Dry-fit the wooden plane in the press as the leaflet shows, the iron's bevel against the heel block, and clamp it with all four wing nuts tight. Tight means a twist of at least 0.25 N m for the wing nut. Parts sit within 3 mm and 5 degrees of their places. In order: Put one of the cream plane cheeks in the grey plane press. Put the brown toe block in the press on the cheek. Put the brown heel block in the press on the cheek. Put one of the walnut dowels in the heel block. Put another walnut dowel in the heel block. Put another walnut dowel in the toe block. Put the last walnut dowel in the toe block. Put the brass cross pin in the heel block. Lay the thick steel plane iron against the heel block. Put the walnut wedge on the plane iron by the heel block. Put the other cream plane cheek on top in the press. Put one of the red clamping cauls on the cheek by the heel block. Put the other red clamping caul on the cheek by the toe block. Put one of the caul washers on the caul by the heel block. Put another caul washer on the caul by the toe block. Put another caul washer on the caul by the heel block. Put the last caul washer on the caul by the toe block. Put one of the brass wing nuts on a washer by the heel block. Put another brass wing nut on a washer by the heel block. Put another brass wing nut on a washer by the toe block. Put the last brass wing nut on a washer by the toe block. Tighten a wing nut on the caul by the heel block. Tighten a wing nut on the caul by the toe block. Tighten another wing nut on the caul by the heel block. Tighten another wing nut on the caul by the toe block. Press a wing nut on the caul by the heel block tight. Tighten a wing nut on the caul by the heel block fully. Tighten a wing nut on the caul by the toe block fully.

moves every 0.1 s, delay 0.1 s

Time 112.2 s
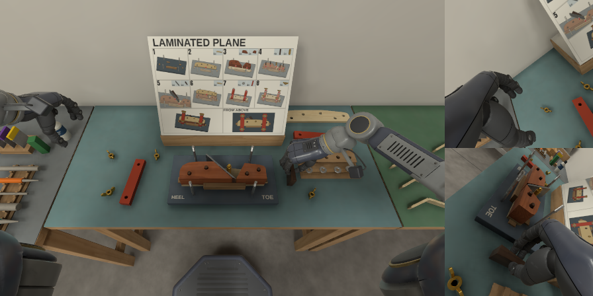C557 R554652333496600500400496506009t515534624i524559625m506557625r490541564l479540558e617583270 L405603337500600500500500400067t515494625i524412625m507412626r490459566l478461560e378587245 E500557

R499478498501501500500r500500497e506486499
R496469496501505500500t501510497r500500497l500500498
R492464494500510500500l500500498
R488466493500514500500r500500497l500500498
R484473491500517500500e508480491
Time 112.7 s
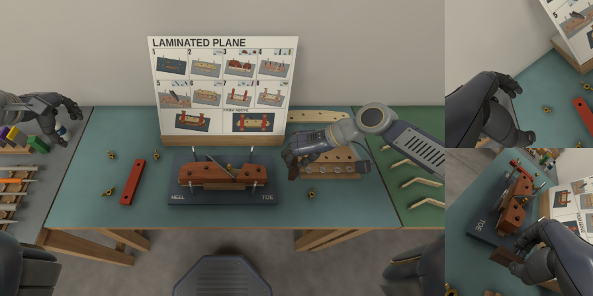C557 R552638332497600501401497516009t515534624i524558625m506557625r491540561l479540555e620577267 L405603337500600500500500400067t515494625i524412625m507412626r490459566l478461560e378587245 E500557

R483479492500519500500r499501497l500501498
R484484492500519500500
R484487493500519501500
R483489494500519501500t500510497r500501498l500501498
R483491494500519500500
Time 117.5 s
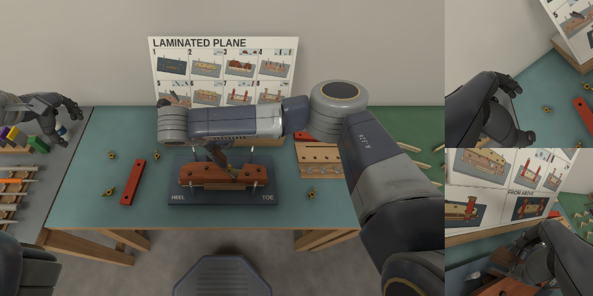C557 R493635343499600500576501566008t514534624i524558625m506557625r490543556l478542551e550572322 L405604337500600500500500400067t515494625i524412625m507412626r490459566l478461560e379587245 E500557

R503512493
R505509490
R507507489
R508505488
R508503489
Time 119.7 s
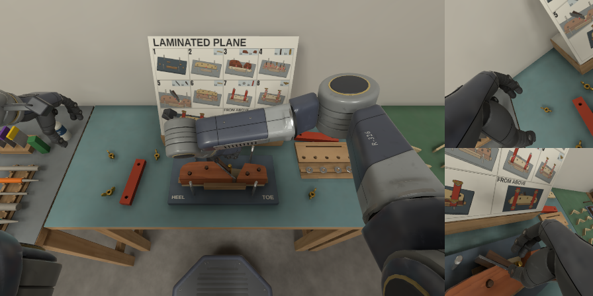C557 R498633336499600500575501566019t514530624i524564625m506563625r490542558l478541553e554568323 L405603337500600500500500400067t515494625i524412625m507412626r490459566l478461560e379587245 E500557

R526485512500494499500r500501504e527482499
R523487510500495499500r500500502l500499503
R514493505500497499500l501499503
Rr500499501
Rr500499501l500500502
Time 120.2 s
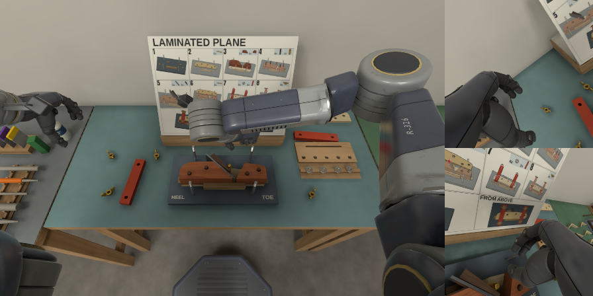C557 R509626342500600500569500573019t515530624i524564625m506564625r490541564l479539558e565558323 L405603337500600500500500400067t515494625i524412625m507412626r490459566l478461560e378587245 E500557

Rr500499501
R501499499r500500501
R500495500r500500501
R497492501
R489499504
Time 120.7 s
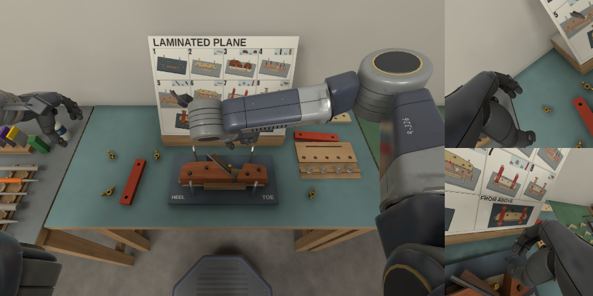C557 R508625342500600500569500573019t515530624i524564625m506564625r490540566l478539560e565558323 L405603337500600500500500400067t515494625i524412625m507412626r490459566l478461560e379587245 E500557

R480510509
R473520512
R471525513e468512501
R476525511
R483521507
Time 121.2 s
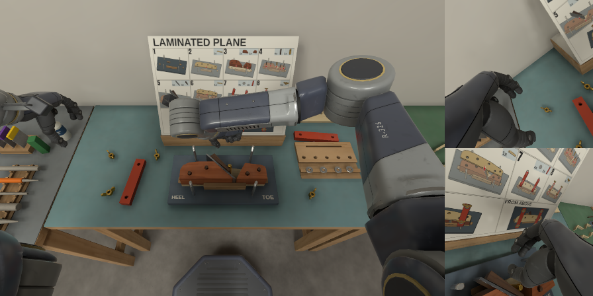C557 R495633348501600500569500573019t515530624i524564625m506564625r490540566l478539560e550563323 L405603337500600500500500400067t515494625i524412625m507412626r490459566l478461560e379587245 E500557

R491518503501499501500
R498515500
R501508499
R501502499
hold
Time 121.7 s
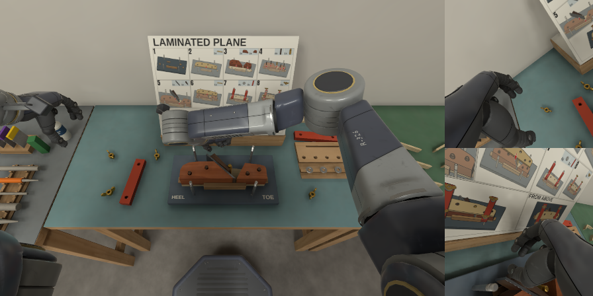C557 R492641350500600500568500573019t515530624i524564625m506564625r490540566l478539560e547567323 L405603337500600500500500400067t515494625i524412625m507412626r490459566l478461560e379587245 E500557

hold
R500509499
R500517499
R503513497
R505505495e501500500
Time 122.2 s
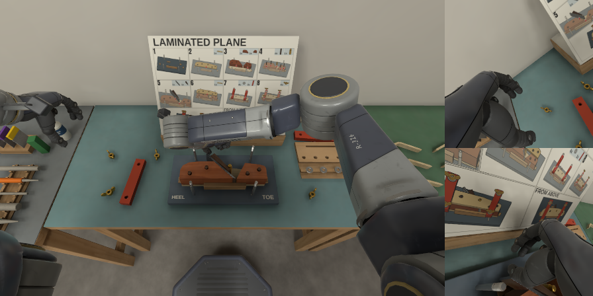C557 R491646350500600500568500573019t515530624i524564625m506564625r490540566l478539560e546570322 L405603337500600500500500400067t515494625i524412625m507412626r490459566l478461560e379587245 E500557

R506501494t500499500
R505500494
R504500495
hold
R500498499t499498501
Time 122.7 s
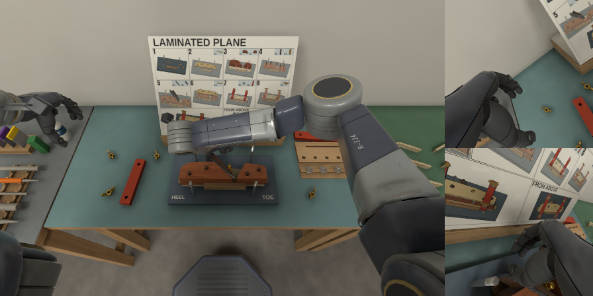C557 R493647347500600500568500573019t516530624i524564625m506564625r490540566l478539560e548570322 L405603337500600500500500400067t515494625i524412625m507412626r490459566l478461560e379587245 E500557

R499495500
R500489500
R501482500t500499500
R501477499t500500499
R501475499t500501499e502487502
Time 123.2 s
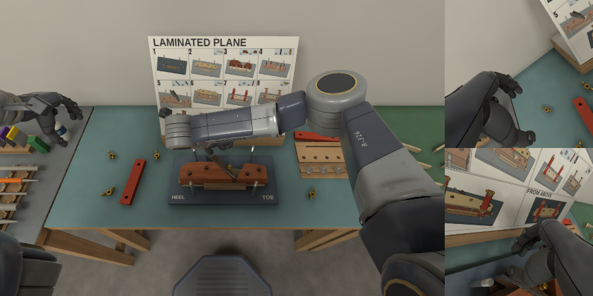C557 R493641348500600500568500573021t515528625i524564625m506564625r490540566l478539560e549568323 L405603337500600500500500400067t515494625i524412625m507412626r490459566l478461560e379587245 E500557

R501484499e500488502
R501494499e498494501
Re499500500
hold
R502498499t500495500i500505500m500505500
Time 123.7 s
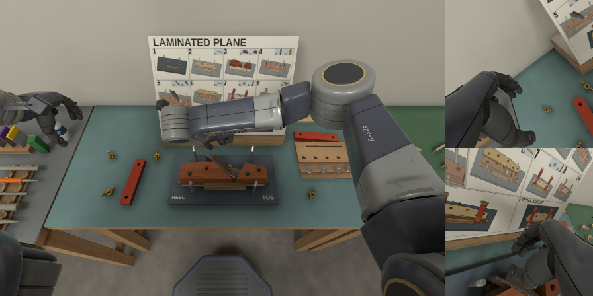C557 R493636348500600500568500573020t515529624i524564625m506564625r490540566l478539560e549564323 L405603337500600500500500400067t515494625i524412625m507412626r490459566l478461560e379587245 E500557

R504489499t500487500i500513500m500513500
R507480499t500479500i500521500m500521500
R516478499500498500500t500479500i500520500m500520500
R527480499500497500500t500486500
R539485500500495500500i500506500e540484497
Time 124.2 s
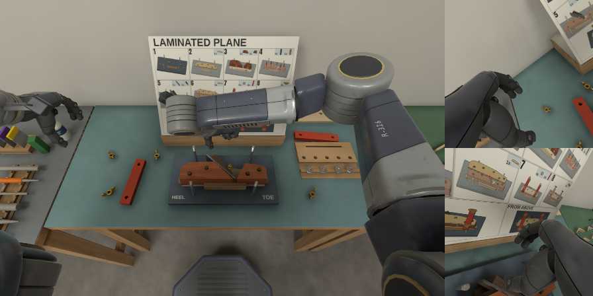C557 R500627348500600500566500575066t515506624i524587626m506587625r490540566l478539560e558559324 L405603337500600500500500400067t515494625i524412625m507412626r490459566l478461560e379587245 E500557

R548490501500494500500
R553494501500494500500
R553498502500493500500e553489482
R552501503500493500500e550487478
R551503504500493500500
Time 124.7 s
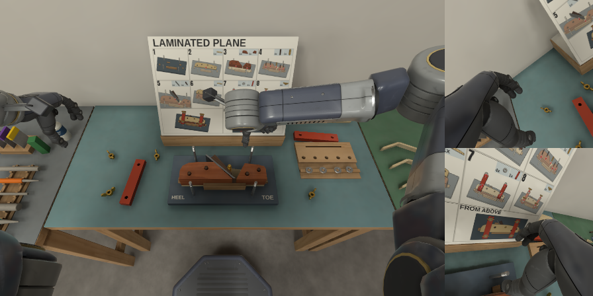C557 R524625349500600501557500582070t515504624i524589626m506589625r490540566l478539560e581554318 L405604337500600500500500400067t515494625i524412625m507412626r490459566l478461560e379587245 E500557

R551504505500492500500
R552506507500492500500e542493466
R551508509500492500500e537492465
R550509510500492500500e532493465
R549509513501491500500e526495467
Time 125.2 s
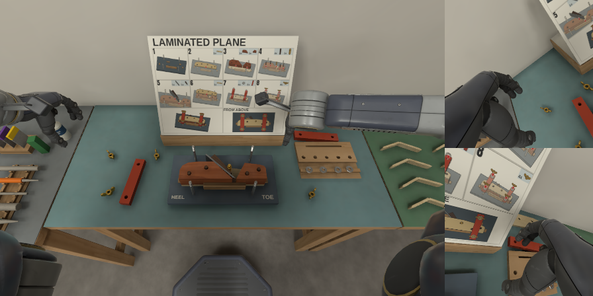C557 R552628353500600500544500590070t515504624i524589626m506589625r490540566l478539560e605549300 L405603337500600500500500400067t515494625i524412625m507412626r490459566l478461560e378587245 E500557

R548511516501491500500e522498470
R546513519500491500500e515500477
R543515522500490500500e509502485
R539516527501490500500e503504495
R535517531501490500500e498504504
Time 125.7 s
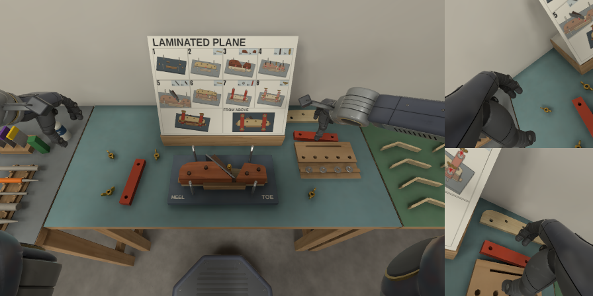C557 R577635364500600500527500596070t515504624i524589626m506589625r490540566l478539560e616547286 L405603337500600500500500400067t515494625i524412625m507412626r490459566l478461560e378587245 E500557

R530519535500489500500
R525519539501489500500
R518519542501490500500
R512519543501491500500
R505516538501492500500
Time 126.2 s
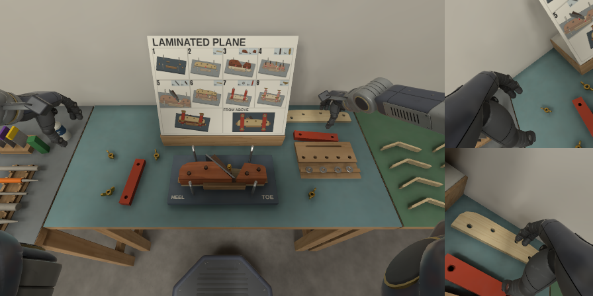C557 R592646386500600500508500600070t515504624i524589626m506589625r490540566l478539560e612553293 L405603337500600500500500400067t515494625i524412625m507412626r490459566l478461560e378587245 E500557

R501515528501494500500
R499515515
R498515505500499500500
R498509501
Re496500503
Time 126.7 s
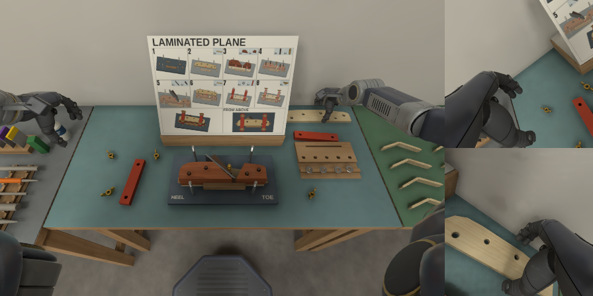C557 R593654396500600500500500600070t515504624i524589626m506589625r490540566l478539560e604569300 L405603337500600500500500400067t515494625i524412625m507412626r490459566l478461560e378587245 E500557

hold
hold
hold
R499499498
R498502498
R498508499
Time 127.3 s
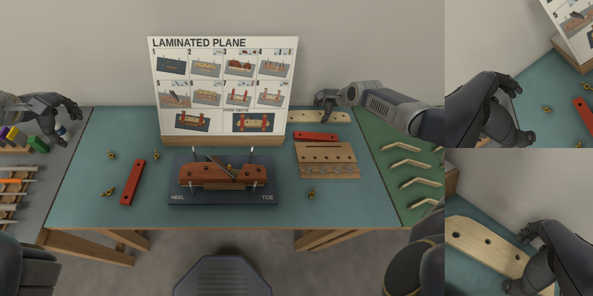C557 R593655396500600501500499600070t515504624i524589626m506589625r490540566l478539560e603569300 L405603337500600500500500400067t515494625i524412625m507412626r490459566l478461560e378587245 E500557

R498512499
R499512500
R499510499
hold
R500501498500499500500m500501500
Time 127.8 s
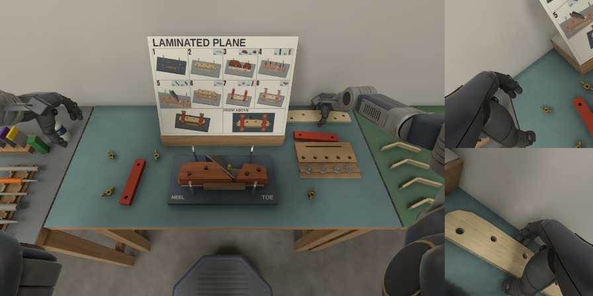C557 R592660397500600501500499600070t515504624i524589626m506589625r490540566l478539560e601573301 L405603337500600500500500400067t515494625i524412625m507412626r490459566l478461560e378587245 E500557

hold
hold
hold
Rt500506500i500496500m500495500 L501496499500502500500t500492500i500508500m500508500
R500502498 L503494498500505500500t500498500i500501500m500501500
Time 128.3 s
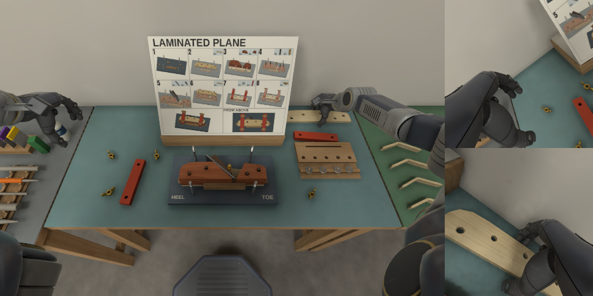C557 R592660397500600501500499600070t515504624i524589626m506589625r490540566l478539560e601574301 L405603337500600500500500400067t515494625i524412625m507412626r490459566l478461560e378587245 E500557

Ri500496500 L505500497500509500500t501491500i500505500m500505499r500500498l501500499
Rt500506500i500496500m500495500 L506509496501514500500t500496500i500505500m500505500r500501500l501500500
R500502499t500506500i500496500m500495500 L508514496501517500500i500505500m500505500
Ri500495500 L509516496500518500500t500497500i500505500m500505500r500500501
Rt500506500i500495500m500495500 L509517496500518500500t500495499e504506496
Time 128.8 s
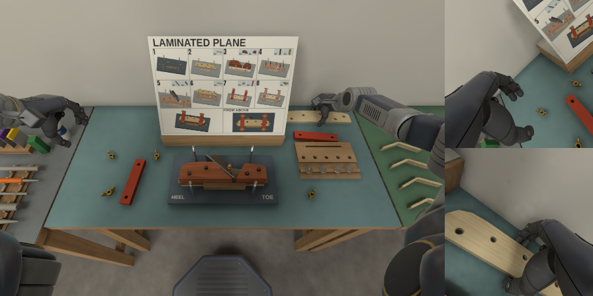C557 R592660397500600501500499600061t515508624i524584626m506584625r490540566l478539560e601574301 L407606336500600501479501402051t515486625i524420626m506420625r490460566l479461559e380589244 E500557

Ri500495500m500495500 L508517496500518500500t501486498i499507499m500506498r500500498l500500498
Rt500506500i500495500 L508517496500518500500t500499500i500502500m500501500r500500499l500501500
Rt500501500i500495500m500501500 L509517496501518499500r500500501
Rt500504500i500498500m500498500 L509517495501518499500i500498500r500500501l500500501
Rt501514499i499495499m500494499r500500498l501500498 L508517495500518500500
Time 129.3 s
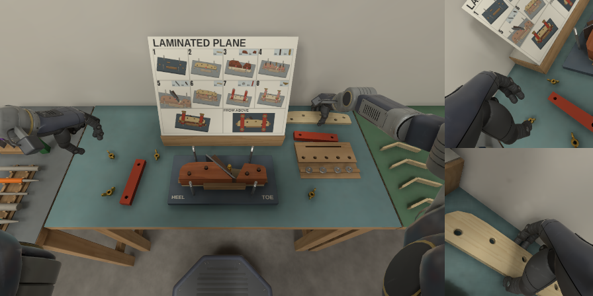C557 R592661397500600501500499600056t515509624i524580626m506580625r490540566l478539560e601574301 L412616334501600501447501415041t515480624i524425625m507424625r490460565l479461559e383594242 E500557

Rt501523498i499491499m500490498r500500497 L508518496500519500500i500499500
R500501498t502526496i499489498m500489497l501500497 L509518496500519500500
R500493499t502526496i499488498m500488497r500500497l501500497 L509518496500518500500e500502507
R500485498r500500497 L509518496500518500500e500501508
R501482491l501500497 L508518495500518500500e501502509
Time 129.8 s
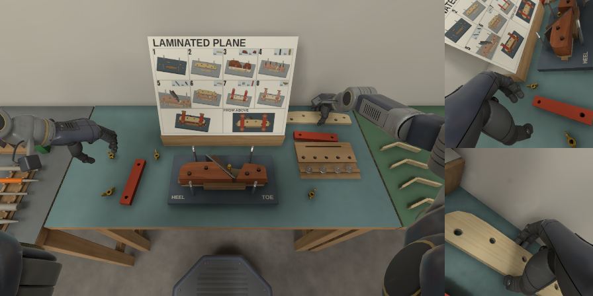C557 R592660397500600500500500600052t515512624i524579625m506579625r490540563l479539557e602573301 L416626332501600501421502439045t515483624i524423625m507423625r490460566l479461559e384596245 E500557

R502485480t501525496r500500497 L508518494501518500500e501502510
R503486468 L508518495501518500500
R503486459r499501497l500500498 L508518495500518500500
R501487452 L509519495500518499500
R499486450e523481464 L508519496500518499500
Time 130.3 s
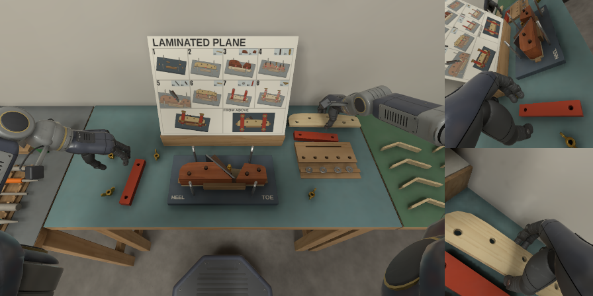C557 R593652384500600501500499600052t515512624i524579625m506579625r491540559l480539554e612561292 L421636330502600501405502470045t515483624i524423625m507423625r490460566l479461559e385598250 E500557

R496485450t502525496i499488499r500501498l500501499 L507519496500518500500
R492484451 L508520495500518500500
R487484451 L508519496500517500500
R483483453r500502499l500501499e511495463 L506518497500514500500
R477483457e507497470 L503517498500509500500
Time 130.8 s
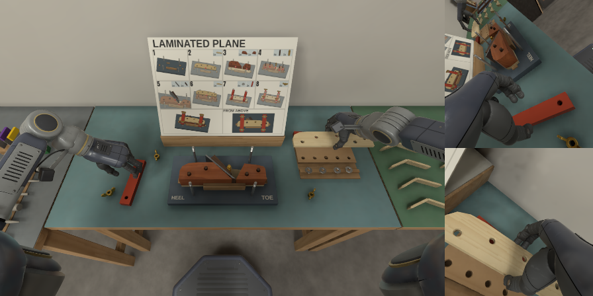C557 R590644357500600501500499600052t515512624i524579626m506579625r490541557l479540552e623555270 L425648328503600500400503504045t515483624i524423625m507423625r490460566l479461559e386599257 E500557

R471483461e505502475 L501515498500504500500
R465484465e502506483 L500509499
R460485470e501510493 L500503499
R456486476e499514506
R453489481e497515520 L500500499
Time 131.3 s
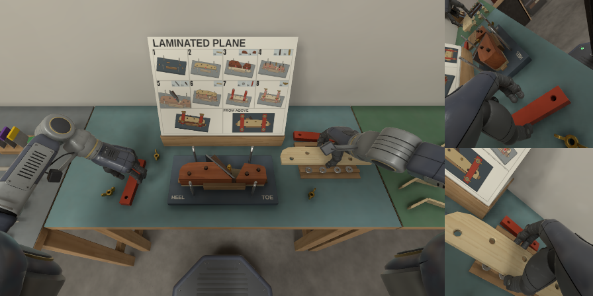C557 R573635337500600501500499600052t515512624i524579626m506579625r490543556l478541551e626557257 L426654328503600500401503512045t515483624i524423625m507423625r490460566l479461559e387600260 E500557

R451490486e493517533
R450491489e488520542
R450492491e481522549
R449493493e474522554
R448495496e466522556
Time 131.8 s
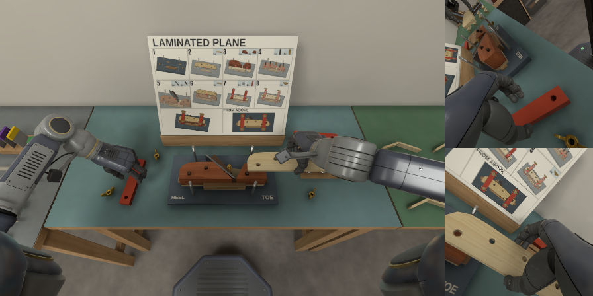C557 R546630330500600501500499600052t515512624i524579626m506579625r490543556l478541551e620567275 L426654328503600500401503512045t515483624i524423625m507423625r490460566l479461559e387600260 E500557

R448496497e458520555
R449498498e452517551
R449500499e449516544
R450503500e448515536
R453506501e450513528
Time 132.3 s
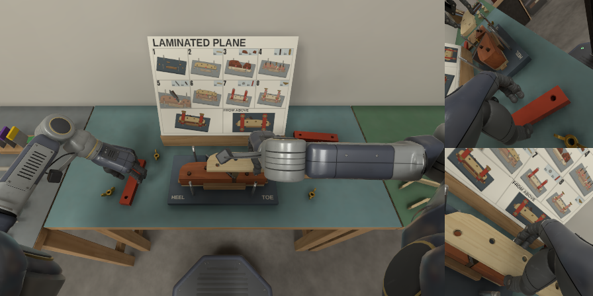C557 R518628329500600501500499600052t515512624i524579626m506579625r490543556l478541551e597578303 L426654327503600500401503512045t515483624i524423625m507423625r490460566l479461559e388600260 E500557

R463509500e460510519
R474512500e473508510
R487515500e486508502
R496516499e496507498
R501511499e500504498
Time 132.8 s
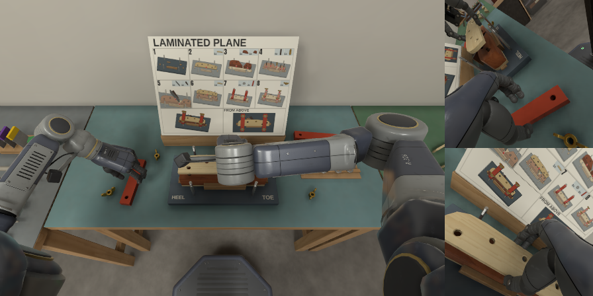C557 R500634329501600501500499600052t515512624i524579626m506579625r490543556l478541551e578584312 L426654327503600500401503512045t515483624i524423625m507423625r490460566l479461559e388600259 E500557

hold
R501499499
hold
L501500499
R500502500500500501500 L501505500
R500504500500499502500 L501511501
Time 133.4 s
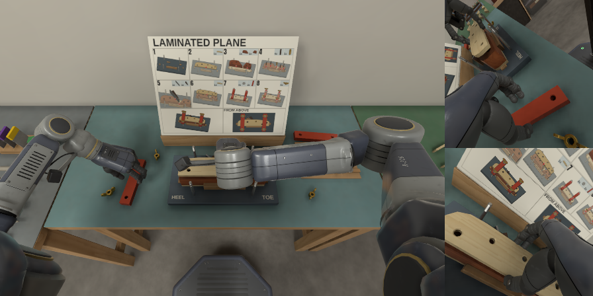C557 R500637329500600501500499600052t515512624i524579626m506579625r490543556l478541551e578584312 L426654327503600500401503512045t515483624i524423625m507423625r490460566l479461559e388600259 E500557

R501504500 L501513501
R501504500 L501512500e501501503
R501504499 L501507499
R500503498
R500503498
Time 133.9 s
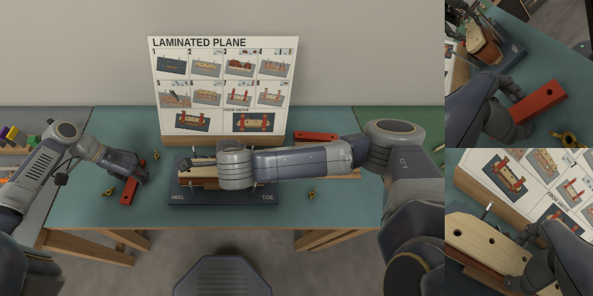C557 R500640330499600501499499600052t515512624i524579626m506579625r490543556l478541551e579586311 L426660328503600500401503512045t515483624i524423625m507423625r490460566l479461559e389601260 E500557

R501503499
R501503499
R501502499
R501501499
hold
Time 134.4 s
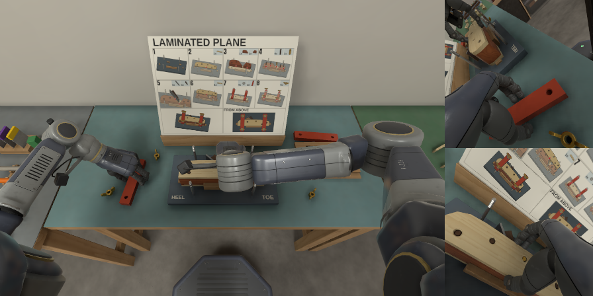C557 R499641330499600501499499600052t515512624i524579626m506579625r490543556l478541551e579586311 L426660328503600500401503512045t515483624i524423625m507423625r490460566l479461559e389601260 E500557

hold
Rt501513499i500494499m500494499 Lt500495500i500505500m500505500
Rt500499500i500499500m500499500 L501500499
R501499499t500498500i500502500m500501500 Lt500495500i500505500m500505500
Rt500497500i500503500m500503500 Lt500495500i500505500m500505500
Rt500497500i500504500m500504500 L501500499i500505500m500505500
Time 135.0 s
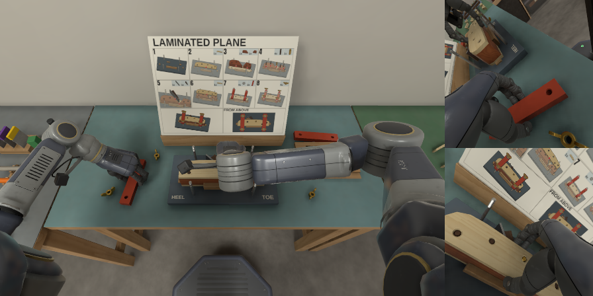C557 R500641330499600500499499600056t515509624i524581626m506580625r490543556l478541551e579586311 L426660328503600500401503512036t515479625i524428625m506428625r490460566l479461559e389601260 E500557

R500497499t500495500i500506500m500507500r500499502l500499502 Lt500495500i500505500m500505500
R501487499t500497500m500505500r500497503l501498503 Lt500495500i500505500m500505500
R502479499t500499500r500498506l500499505e502490504 Lt500499500i500503500m499500500
R508480500r500499504e508488502 Lt500493498i500502499m500502499
R517485500r500500503l500500502e517490496 Lt501488497i499504498m500504498r500500497l500500498
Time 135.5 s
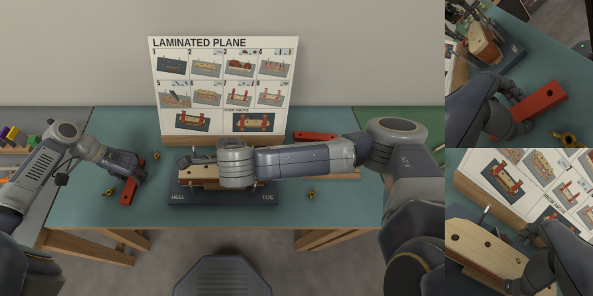C557 R500636330498600501499499600066t515505624i524587626m506587625r490540560l478539555e579585312 L426660328503600500401503512029t515477625i524433626m506433626r490460566l479461559e389602261 E500557

R530485501t500501500r500500502l501500502e531489489 Lt501483496i499506498m500507498l501500497
R541483502r500500502e542486481 L501499499t501485497r500500497
R548482502r500500502e547483473 L502492499i499507499r500500497l501499497
R550482502r500500502l500500502e548481466 L504484499r500500497
R549482502r500500502e545480461 L512478499500499500500i499508498m500507497l500500498
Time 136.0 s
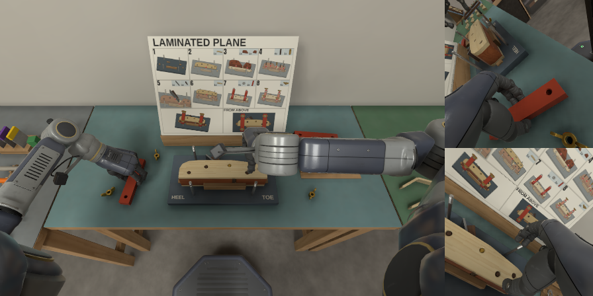C557 R520627331498600501499499600066t515506624i524587626m506587625r490541564l479539558e597577303 L427658328503600499401503512027t515475624i523433625m506433625r490460562l479460556e389601260 E500557

R549483502e541478456 L521476499r500500497l500500498
R549483502r500500501l500500501 L531474500500498500500
R550483502500501499500 L539472501501497500500r500499497l500499498
R550483502 L544472500500497500500
R550483502e520478447 L546472499500497500500e502497518
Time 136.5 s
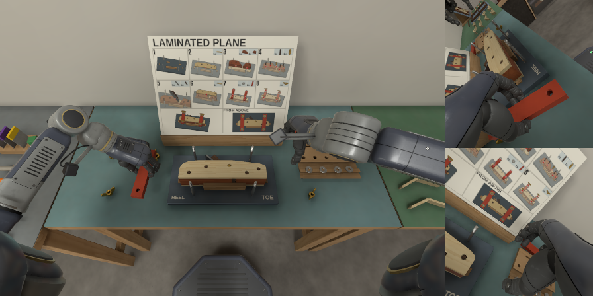C557 R547617333499600501499499600066t515506624i524587626m506587625r490541566l478539560e619566278 L442644329503600500400502509027t515476625i523434625m507433625r490460558l479460553e388600263 E500557

R549484503e514478449 L545473500500497499500t501485496r500499499l500499499e503495521
R549484502e508481452 L545474500500497499500e506496524
R549484502 L544476500500497500500e507496526
R549485502 L541479500500497500500r499499499l500499499e509495528
R549485502 L535483500500497499500e509496523
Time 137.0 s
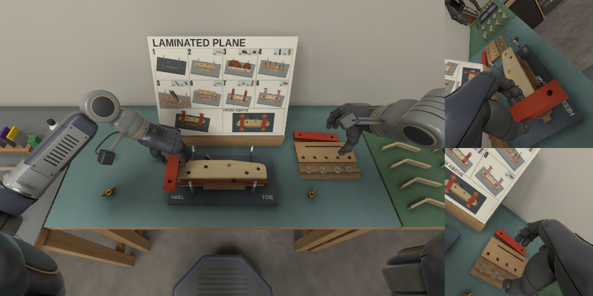C557 R574609335499600501500499600066t515506624i524587626m506587625r490541566l478539560e626555250 L467630329502600500400502503027t515476624i523433625m507433625r490459557l478459552e391598275 E500557

R546487502500501499500 L527489500501498499500
R537491502 L515500499
R525495501 L505509499
R512497500 L501508499
hold
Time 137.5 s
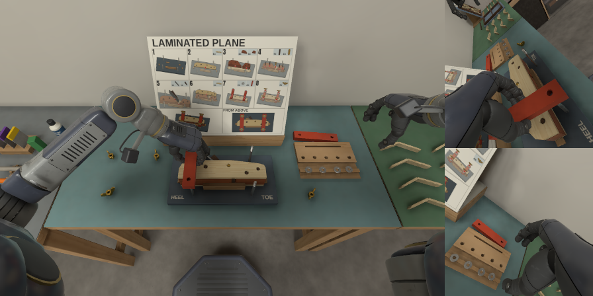C557 R594604336500600501500499600066t515506624i524587626m506587625r490541566l478539560e625553237 L477629329503600500400503501027t515476624i523433625m507433625r490458556l478458551e394598283 E500557

hold
hold
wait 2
R498500499 L498500499
L497500499
hold
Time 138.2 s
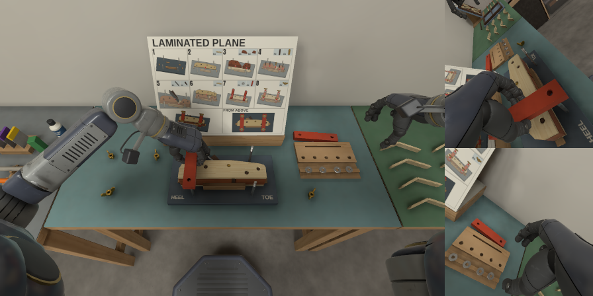C557 R594604336500600500501500600066t515506624i524587626m506587625r490541566l478539560e625553237 L477630329503600500400503501027t515476624i523433625m507433625r490458556l478458551e394598282 E500557

hold
hold
L500501500499499501500
L500502502498499502500
L500503501498500501500
L499504500
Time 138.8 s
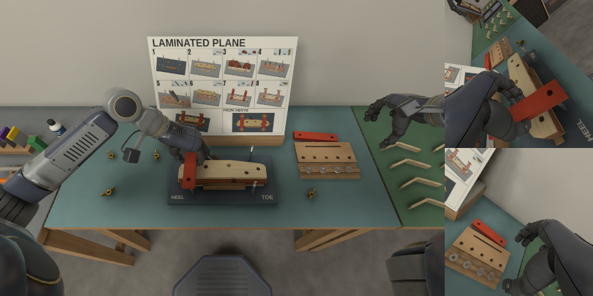C557 R594604336500600500500500600066t515506624i524587626m506587625r490541566l478539560e625553237 L476630330502600499400502500027t515476624i523433625m507433625r490458556l478458551e395598283 E500557

L499505499
L499505499
L499507499
L499510499
L500512499
